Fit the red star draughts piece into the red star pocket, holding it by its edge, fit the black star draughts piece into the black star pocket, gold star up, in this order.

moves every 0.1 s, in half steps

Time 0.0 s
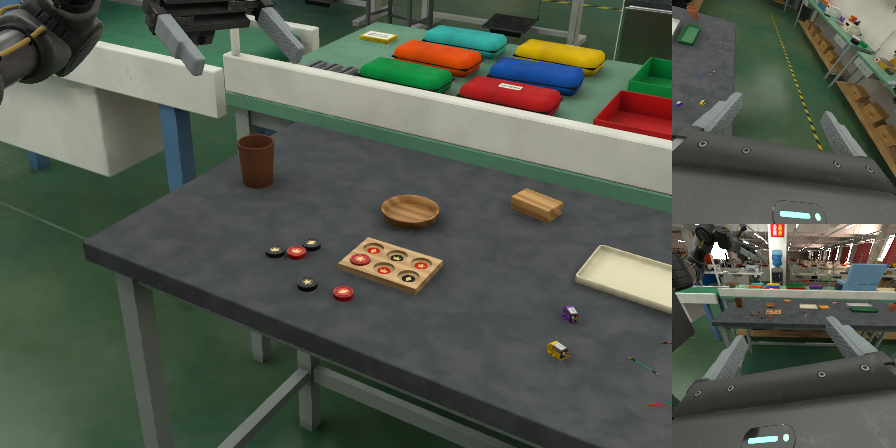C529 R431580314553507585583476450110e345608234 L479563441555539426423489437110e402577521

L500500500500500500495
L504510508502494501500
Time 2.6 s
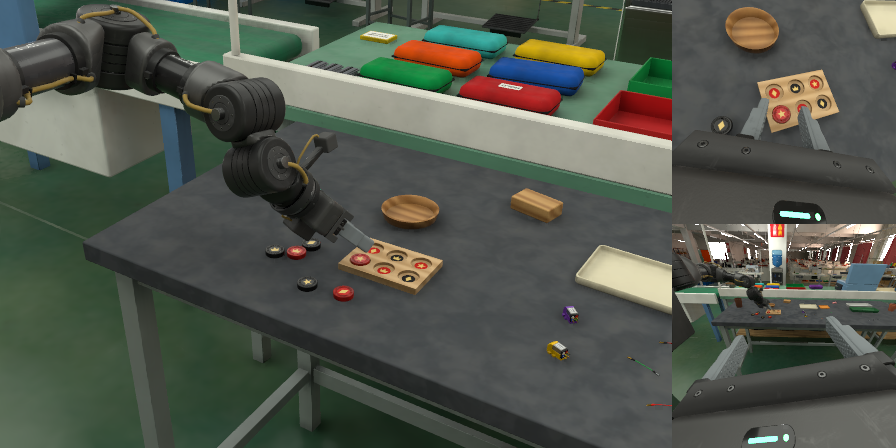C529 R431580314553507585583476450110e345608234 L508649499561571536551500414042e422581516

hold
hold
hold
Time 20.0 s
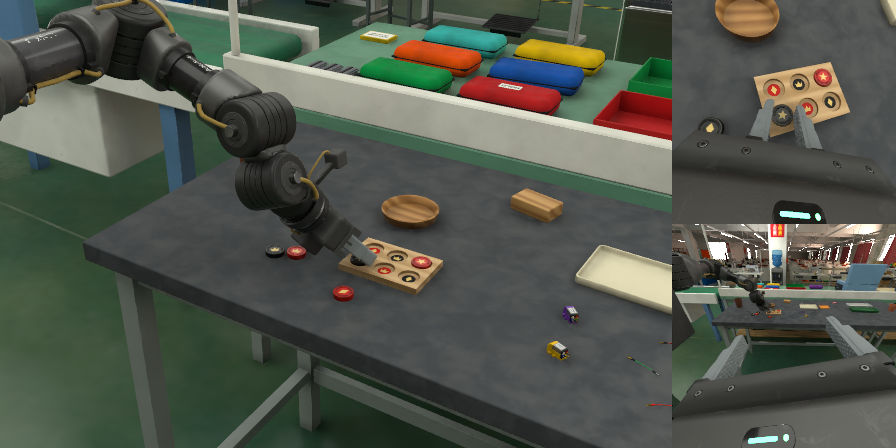C529 R431580314553507585583476450110e345608234 L510656499558573535552500414029e427576515

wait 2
L500500500500500500510
L500500500500500500509
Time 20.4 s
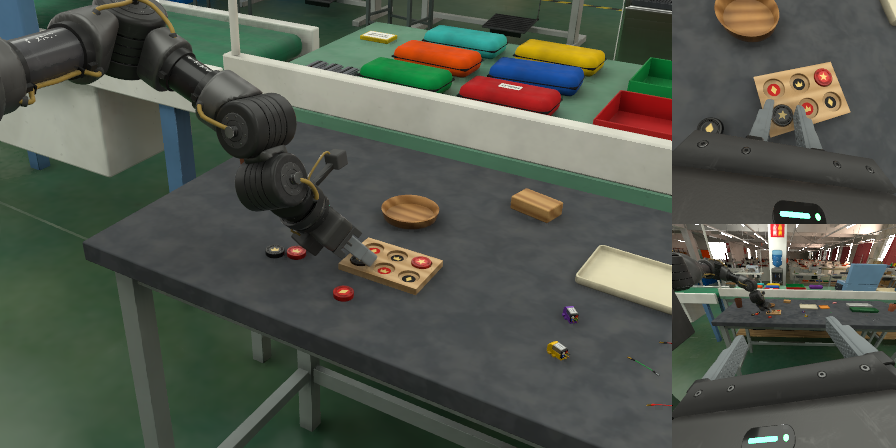C529 R431580314553507585583476450110e345608234 L511657499558573535552500414029e428576514

hold
hold
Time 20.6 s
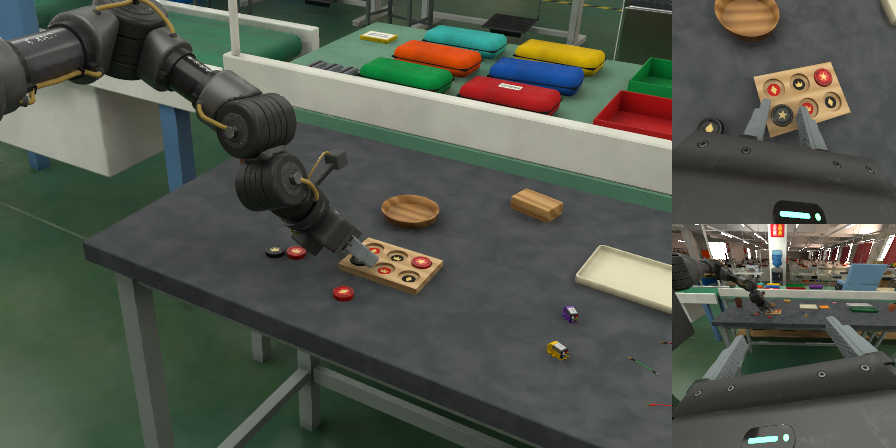C529 R431580314553507585583476450110e345608234 L511657499558573535552500414038e428576514

hold
hold
L500492500
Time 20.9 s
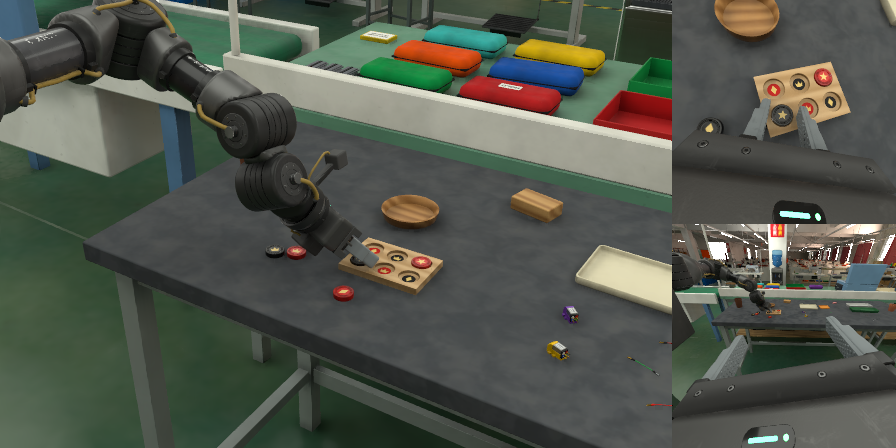C529 R431580314553507585583476450110e345608234 L511657499558573535552500414038e428576514

L498482499500500500506
L495466497
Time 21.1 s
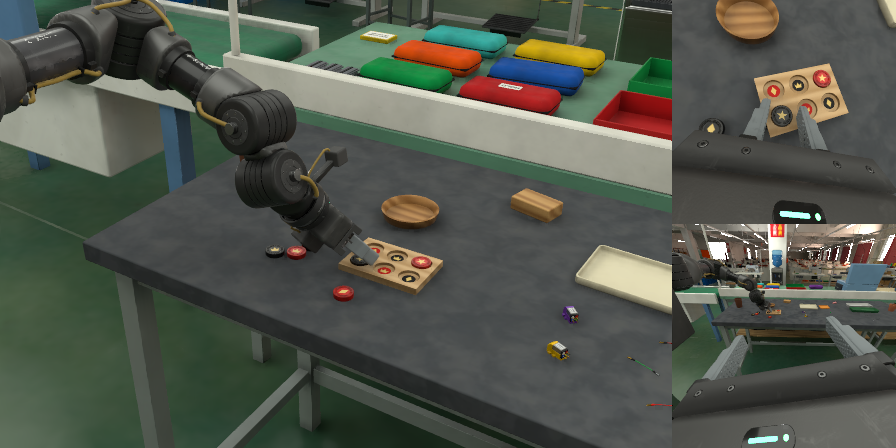C529 R431580314553507585583476450110e345608234 L510655499558573535551500414038e427576515

L490450493500500500515
L475436483e484506506
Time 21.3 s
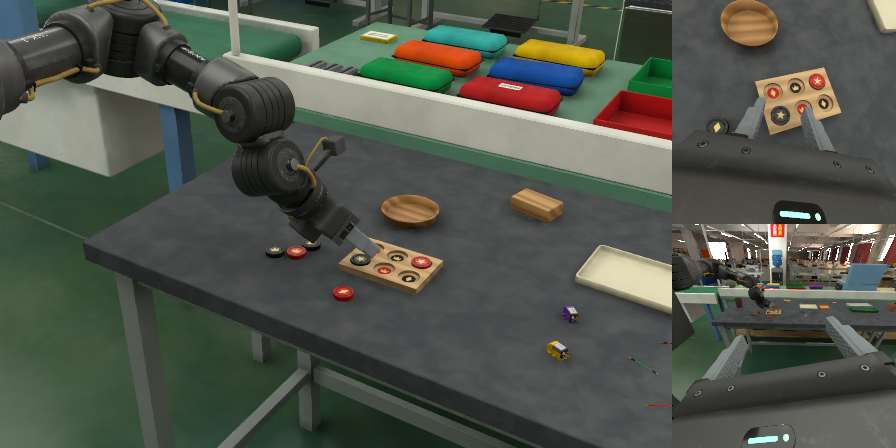C529 R431580314553507585583476450110e345608234 L509649498558573535551500414053e425576515

L461430476500498500507e489502505
L453434473e499484502
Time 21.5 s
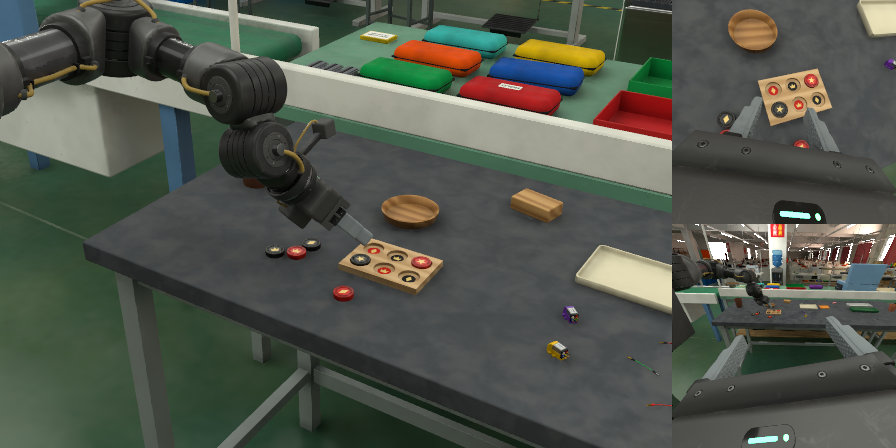C529 R431580314553507585583476450110e345608234 L505642496558573535551500414060e424576516

L450442470e507468500
L457458475e511464498
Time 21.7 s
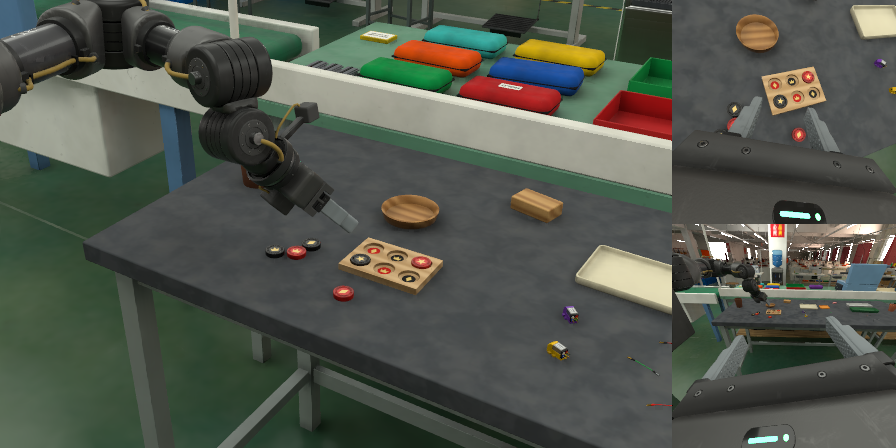C529 R431580314553507585583476450110e345608234 L500635493559573535552499414060e424573516

L469472481e512458496
L484488491e506472495
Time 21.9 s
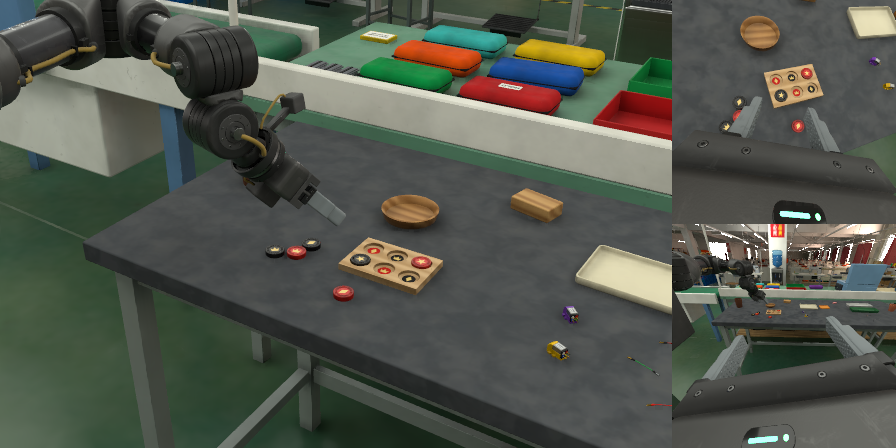C529 R431580314553507585583476450110e345608234 L496632491559573535552500414060e424569516

Le504490498
hold
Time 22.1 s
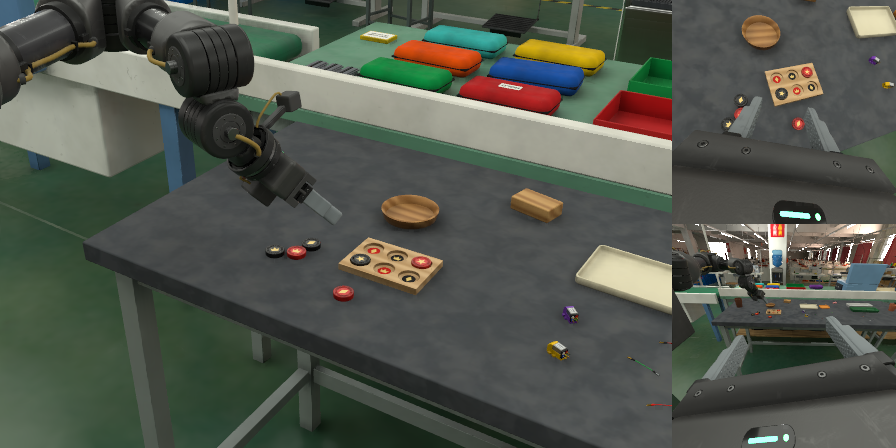C529 R431580314553507585583476450110e345608234 L495632490558573535552500415060e425568516

hold
L498500499
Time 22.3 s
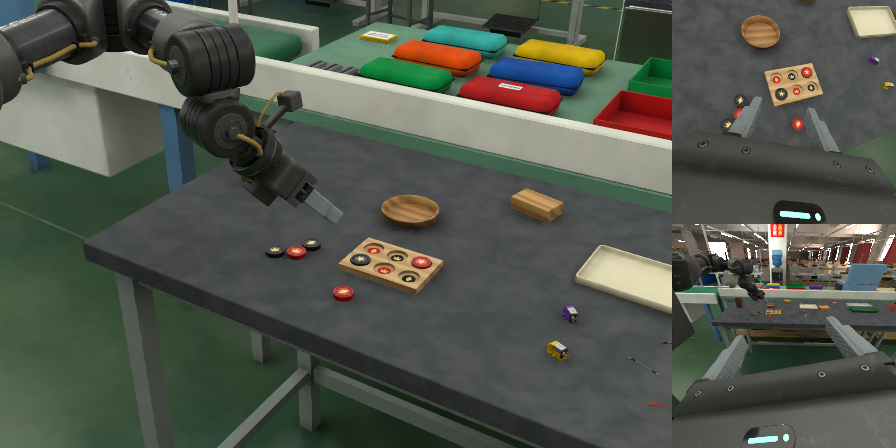C529 R431580314553507585583476450110e345608234 L496632490558573535552500415060e425568516

hold
hold
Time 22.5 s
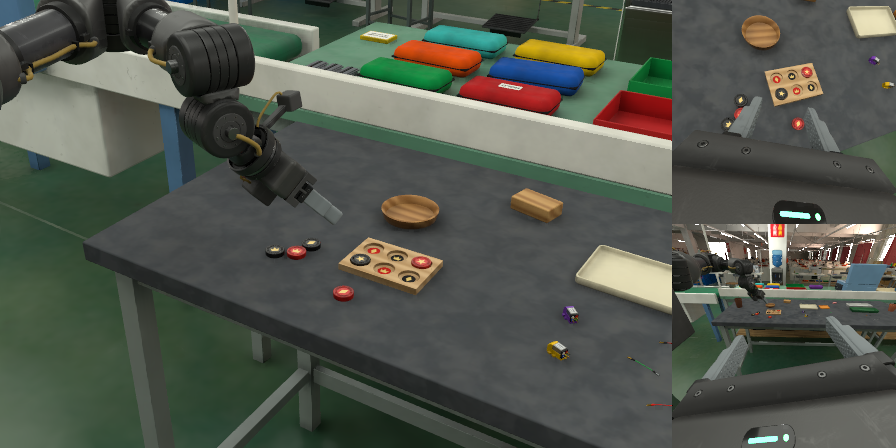C529 R431580314553507585583476450110e345608234 L495632490558573535552500415060e425568516

hold
hold
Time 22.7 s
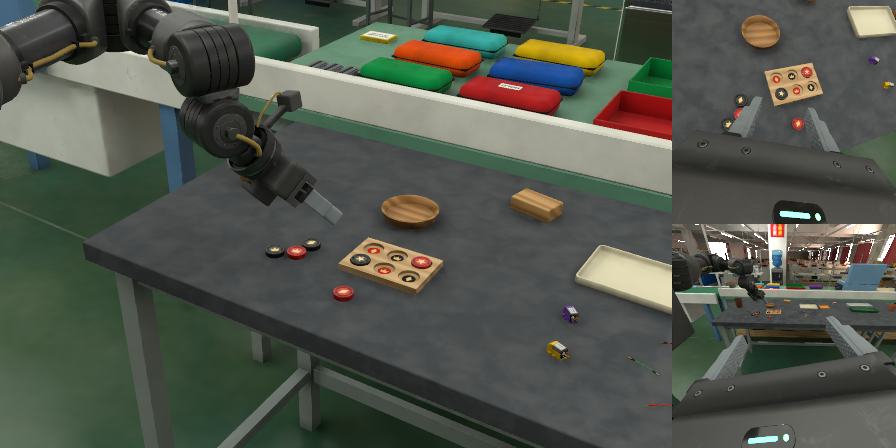C529 R431580314553507585583476450110e345608234 L496632490558573535552500415060e425568516

hold
hold
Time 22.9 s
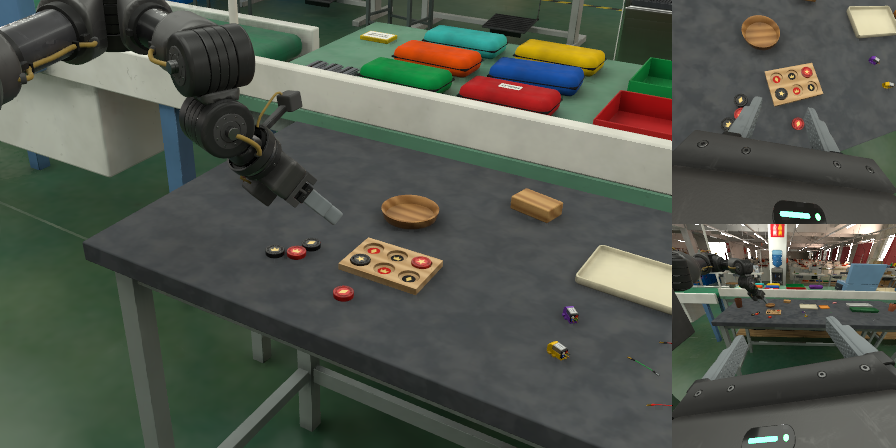C529 R431580314553507585583476450110e345608234 L496632490558573535552500415060e425568516

hold
hold
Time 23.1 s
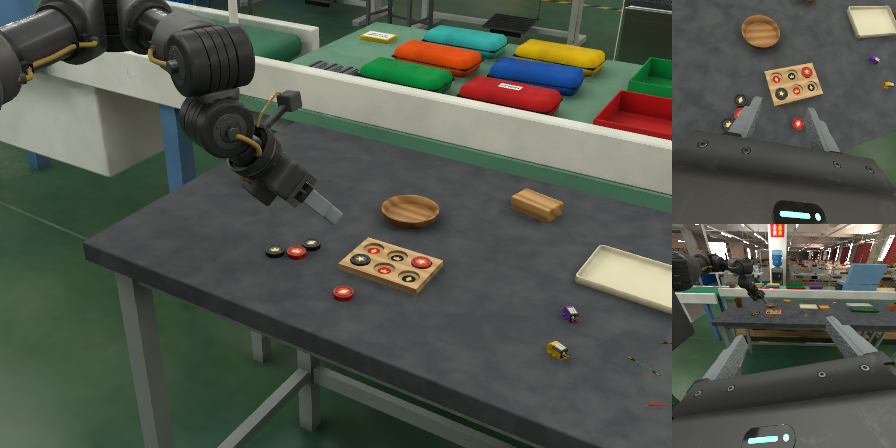C529 R431580314553507585583476450110e345608234 L495632490558573535552500415060e425568516

done
